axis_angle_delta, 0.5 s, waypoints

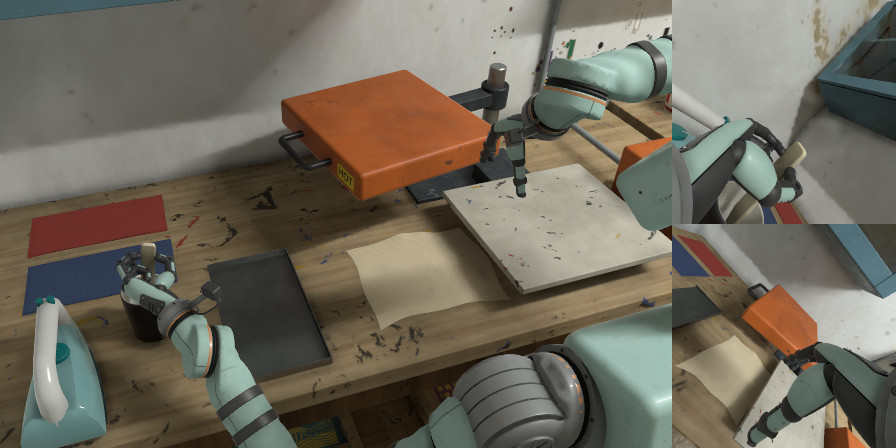R 398 77 317, 0 0 -100, 100 0 0, 81, tips 13 -10 103, 18 89 104, 3 90 105. L 556 605 180, 97 -18 14, -15 -97 -21, 10, tips 13 -23 91, 15 -53 92, 5 -38 52. Camera -271 556 832, 75 -24 -61, -32 -95 -1

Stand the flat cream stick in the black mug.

right position: 0.0 0.0 0.0
left position: 0.4 0.5 -5.2; rotation: -0.09 0.89 0.44 0.1; gripper: 0.0; thumb: 0.1 -0.6 -0.3; index: 0.2 1.0 -0.5; middle: 0.1 0.1 0.1
